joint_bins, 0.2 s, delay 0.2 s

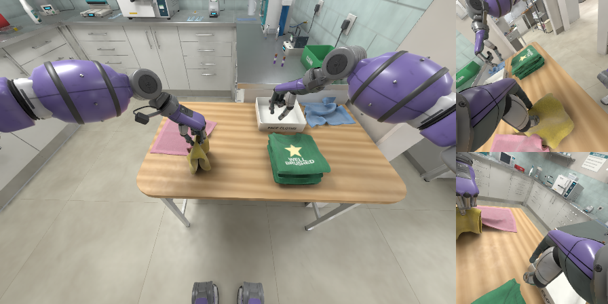R joints 97 48 -68 84 85 -59 -1, 603 -174 970, -8 11 -99, 82 58 0, 12, tips 15 28 124, 15 65 125, 6 44 74, -10 40 66. L joints 114 44 -101 90 115 -52 -50, 514 111 917, -1 5 -100, -8 100 5, 0, tips 17 -37 123, 16 -60 125, 7 -45 62, -10 -44 55. Torso joints 433. Base. Head 0 52. Camera 161 0 1309, 62 0 -78, 0 -100 0

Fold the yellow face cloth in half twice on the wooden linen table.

128 128 128 128 128 128 128 32 128 128 128 128 128 128 128 128 128 128 128 128 129 128 127 129 126 128 130 0 128 128 128 128 128 128 128 128 128 128 128 128 128 128 128 128 128 128
